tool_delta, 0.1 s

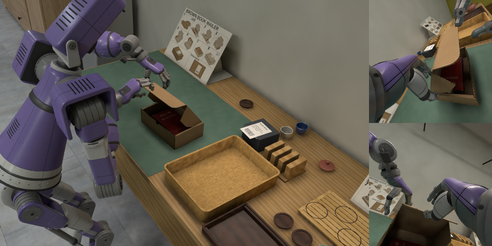R -127 859 1351, 62 50 60, 49 -85 21, 26, tips 15 26 124, 21 67 125, 4 67 125, -12 68 121. L -86 930 1489, 16 98 -6, -93 17 33, 50, tips 15 -14 124, 21 -79 125, 4 -80 125, -13 -80 122. Base. Camera 1894, 2 60 80, 100 -4 0

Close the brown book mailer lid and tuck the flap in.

R520500495503496483500t500500500i500501500m500500500r500499500 L500500500500500500499t500500500i500501500m500500500r500500499 B500500500
